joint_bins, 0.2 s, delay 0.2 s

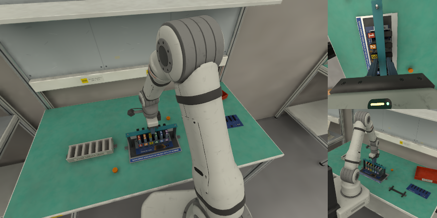R joints -24 28 121 0 32 -77, 466 183 131, 0 0 -100, 98 19 0, 24. Torso joints 564. Base. Camera 3 146 775, 68 -4 -73, -5 -100 0

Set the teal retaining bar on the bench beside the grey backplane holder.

128 126 128 128 130 128 0 128 128 128 128
